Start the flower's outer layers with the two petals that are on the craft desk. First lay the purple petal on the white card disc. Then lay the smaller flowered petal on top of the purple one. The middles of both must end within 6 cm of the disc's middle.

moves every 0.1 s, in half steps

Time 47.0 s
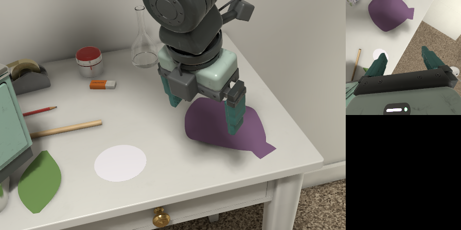C538 R507600377511596527580508440094e452479365

hold
R507502505499508496500
R516508512499520492494
R528514522498536488500
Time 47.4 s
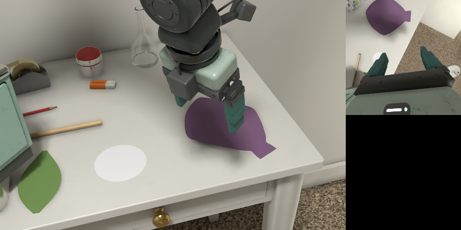C538 R509602379517595526574505433088e452479365

R539520531497548482500
R544522534497556478500
R544524534497560478493
R541524530497558478500
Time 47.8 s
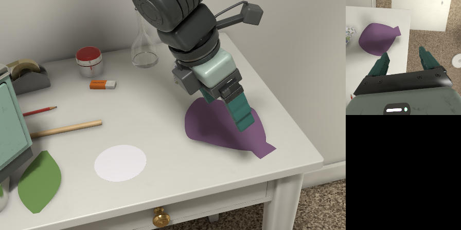C538 R517606386538592513543495410081e454481368

R541524530497556478500
R543526530496558476500
R541526530496558476492e541550532
R538528527497558478500
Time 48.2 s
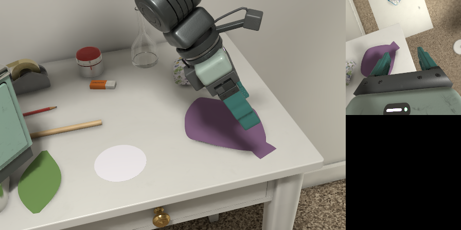C538 R526612392553585492502490401073e462490370

R536530527497558478500
R536532525496560476500
R532532524496558476493
R530536522497558478500
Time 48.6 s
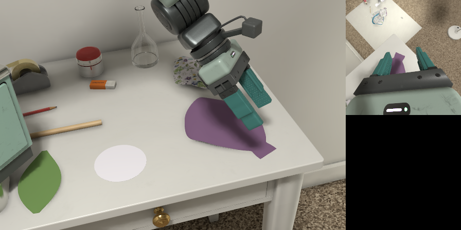C538 R532618397557575467459491409066e469503383

R527540520497558478500
R523542519495558479500
R518542515495556479500
R514544514497546482500
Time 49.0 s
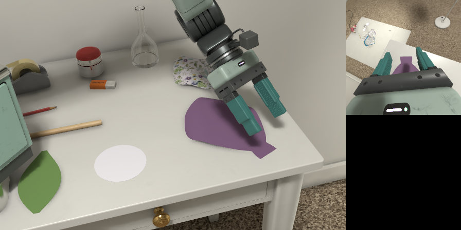C538 R537627401549566443425498434066e474521396

R509540509498526488500
R505528505499510494500
R503518504
R504508501
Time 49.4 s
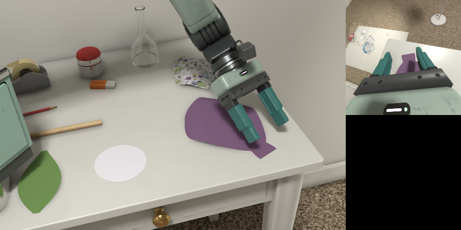C538 R538632402546564439420500440066e475531400

R502504500
R500502500
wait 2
R494506499
R487516494
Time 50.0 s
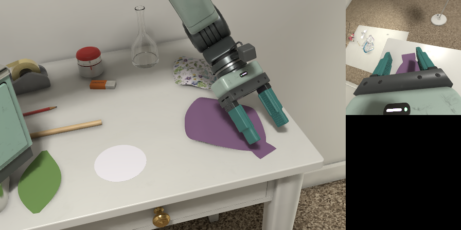C538 R538633402547564439420500440066e475532400

R483526494
R487530496
R492526499
R498520498
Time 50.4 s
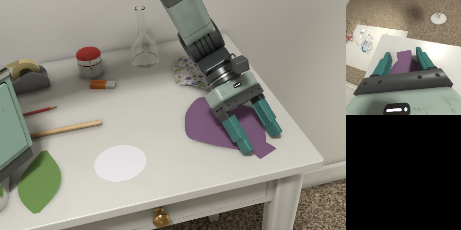C538 R535639401546564439420500440066e475535401

R498514500
R500508500
hold
hold
R500508500502500502460
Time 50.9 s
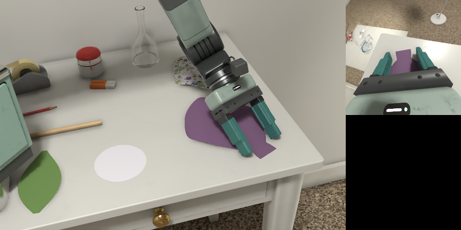C538 R535640401547564439420500440066e475536402

R500508500502500502460
R500508500500500500460
R500508498500500500465
R500508498
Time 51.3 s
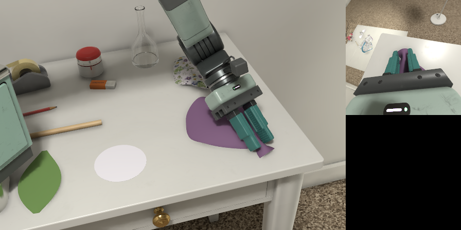C538 R535640401547564438420500440022e475536402

hold
R498504498502500502493
R496488499
R491470497
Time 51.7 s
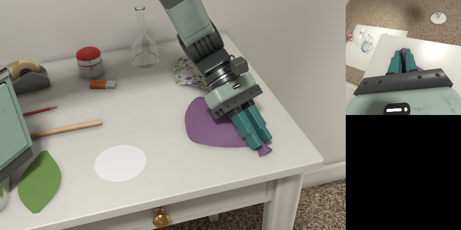C538 R534638401546564439420500440016e475535401

R485450494
R481444493
R485462494
hold
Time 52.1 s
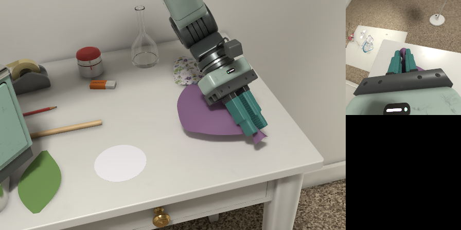C538 R531629399546565439420500440016e474525399

R500500498498500500500
hold
hold
hold
R481484497500494500500
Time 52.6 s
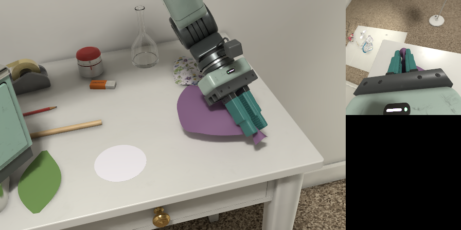C538 R531629399547564439421500439016e474525399

R459468494500488500500
R436460491502484502500
R421462488502482502500
R411470485500480502500
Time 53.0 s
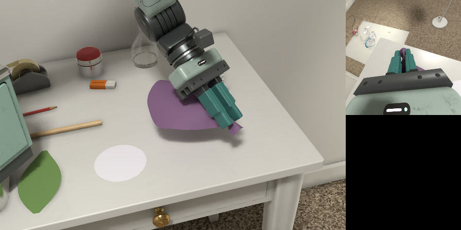C538 R518621397553565446428500430016e470512398

R409480485500480502500
R405492486500478502500
R407504484500480502500e507494469
R409518485500480502500e549544408
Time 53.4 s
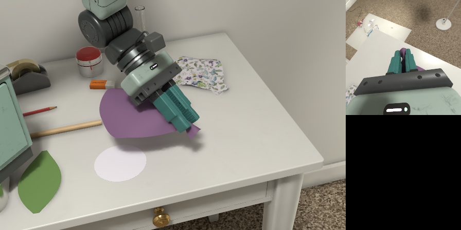C538 R498620394560566455440500420016e467504396

R415526486500482502500e572588372
R424540489502480502500e565622383
R432556492502480500500e550636416
R449562496502482500500e531622451
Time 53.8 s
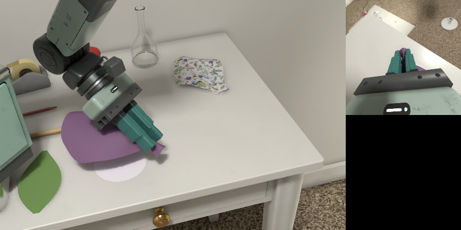C538 R483630392565567464452500412016e480526374

R467560497500486500500e517594477
R486546498500490500500e507558495
R494532499500494500540e504534501
R498518500500496500540
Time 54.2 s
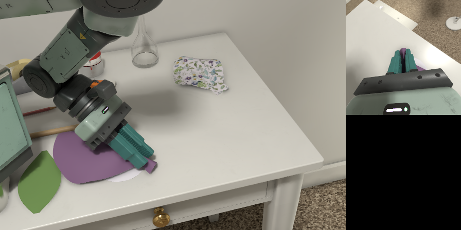C538 R480638391568567469458500409023e482540371

R500508500500498500540
R500500500500500500533
hold
hold
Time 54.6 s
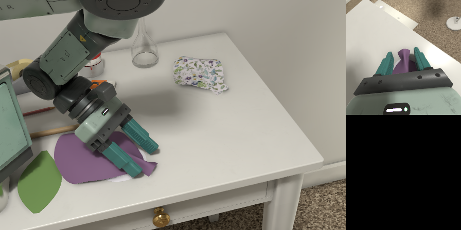C538 R480638391568567469458501409056e482541372

hold
hold
hold
hold
R505480505500502502500
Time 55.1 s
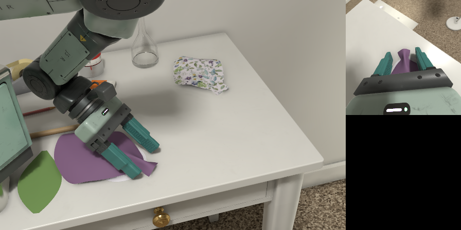C538 R480638391568567469458500409063e482541372

R513460516500506502500
R528446540503512504500
R543444560503514504500
R554450577503516504500
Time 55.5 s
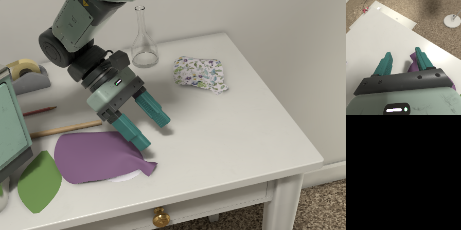C538 R486627401563569464451500413063e481531372

R557464584503516504500
R558478588503516506500
R560484590505516503500
R562492590505516503500e497522549
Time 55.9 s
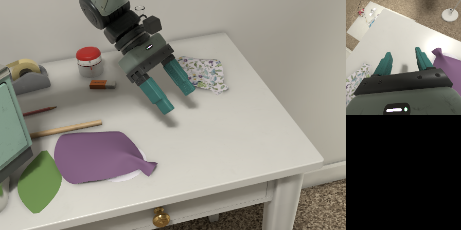C538 R498623419557571459441501420063e480528381

R562498590503516504500e498532555
R562506588503514504500e495538561
R560510588505514503500e490544568
R562518590505516503500
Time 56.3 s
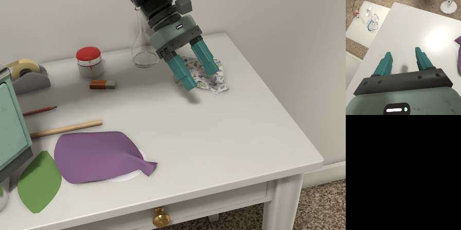C538 R510624437549574454432500427063e478536393

R559526586503514504500
R549534570502510502500
R536536551
R523534529
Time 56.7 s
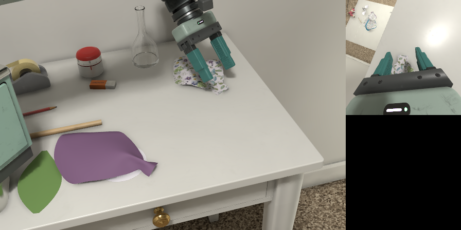C538 R519630451544576452427499432063e473547408

R512526514
R505514503500500498500
hold
hold
R500500500
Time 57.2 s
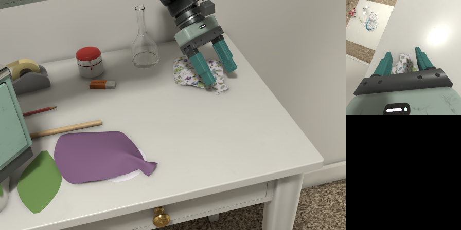C538 R520633452545575452427500432063e472551411

R500502500
R498512502500506500500
R497524505498510498500
R494530503498512498500
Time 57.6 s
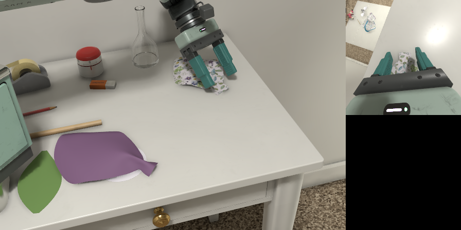C538 R520636452543575449424500435063e471554413

R496528501497514496500
R498524498497512496500
R500518500498508498500
hold
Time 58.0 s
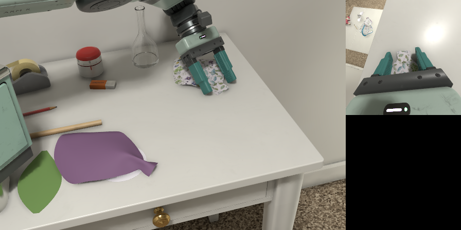C538 R519640452540573445419500441062e467559417

R500506500
R500506498500500500500
hold
R500506498500500500461
hold
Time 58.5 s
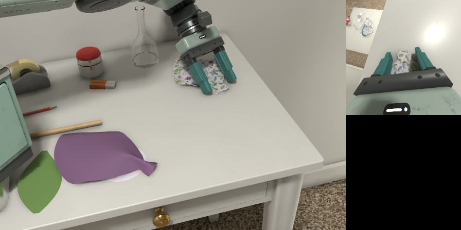C538 R519640452541573445419500441057e467560418

hold
hold
hold
hold
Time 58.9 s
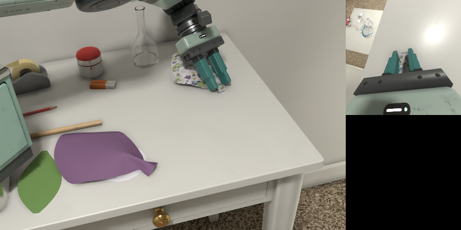C538 R520639452541573445419500441027e467560418

R500506498
R497492496
R497474494500500502496
R492452487
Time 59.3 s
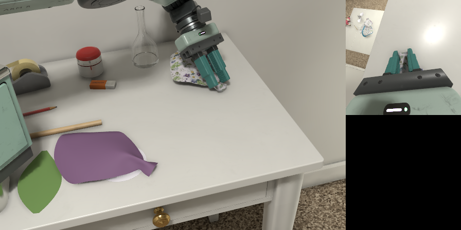C538 R519636451540573445419500441024e468558417

R489440481
R492458485
R497484494500500500500
hold
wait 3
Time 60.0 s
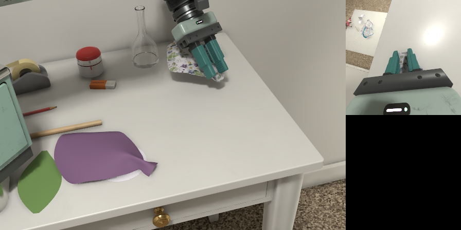C538 R518629449540573445419500441024e471550412

R487484482500496500500
R474470459500490498500
R462460439500484498500e531436423
R452460424498482498500e527434413
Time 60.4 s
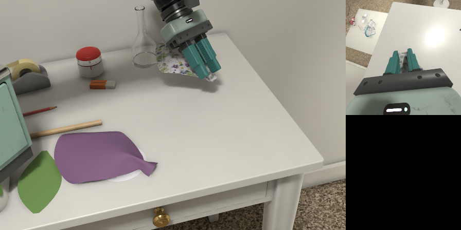C538 R512623440546573448424501434024e475541403

R447464417498482498500e522438416
R445472415498482498500
R443478414498482500500
R442484412498482500500
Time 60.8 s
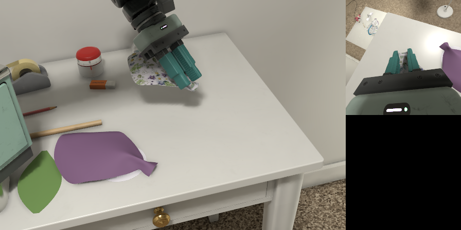C538 R501618423553571454434501425024e479529387

R440492410498482498500e502464433
R441500414498484498500e501476441
R443510414496482499500e500486447
R445518415496482499500e501496453
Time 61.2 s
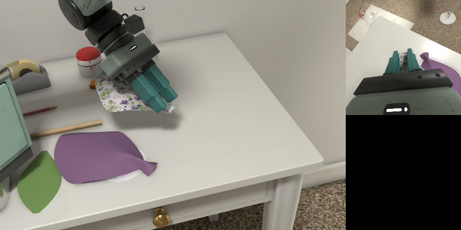C538 R489618405560570460444501417024e479523374

R445534419498482498500
R451548429498484498500
R464556447498486500500
R477554467498488500500
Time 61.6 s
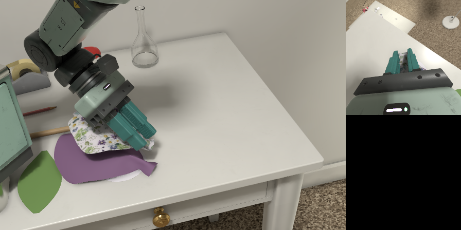C538 R481628392565569467454500411024e481529368

R490542485500492500500
R495530493500494500520
R500514498
hold
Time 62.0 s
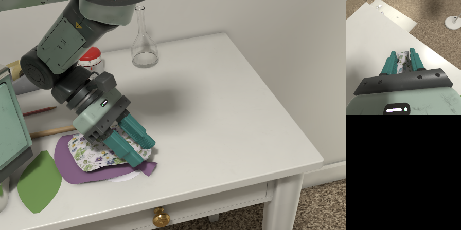C538 R480633390566568469457500410043e482535368

hold
hold
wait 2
R499478506
R494452517500500500508
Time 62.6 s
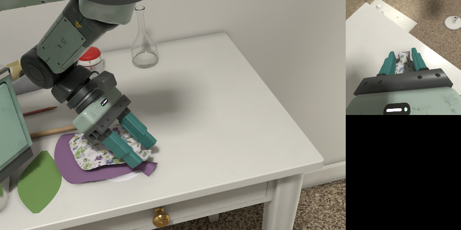C538 R480632391566569469457500410044e481534368

R488434540
R481432563500500498523
R476438581
R472444593500500500517
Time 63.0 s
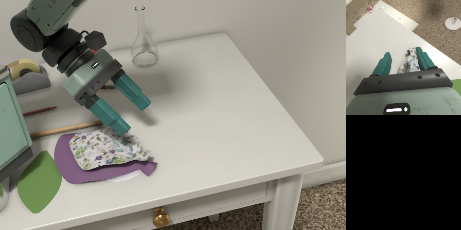C538 R476618403566568469457500409068e479524377

R472452593
R472456593500500500512e484488571
R474458585e483490561
R480462568e478476554
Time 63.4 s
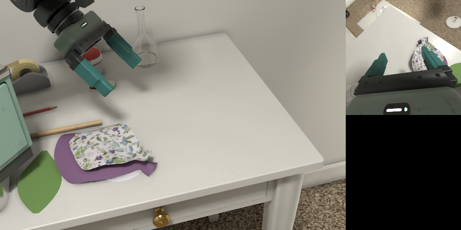C538 R470609421566568469457500410094e476521391

R490476538e481474535
hold
R500500500
hold
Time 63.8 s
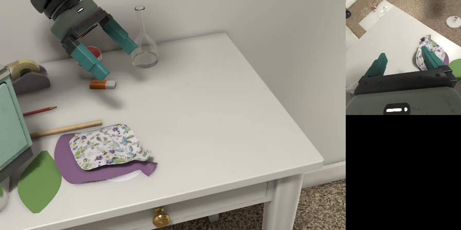C538 R468606426566568469457500410094e473518395

hold
hold
hold
R500500500
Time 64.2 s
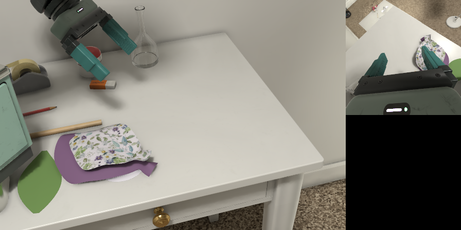C538 R468606426566568469457500410094e473518395

hold
hold
hold
hold
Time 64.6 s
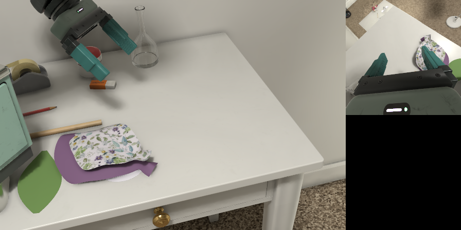C538 R468606426566568469457500410094e473518395

done
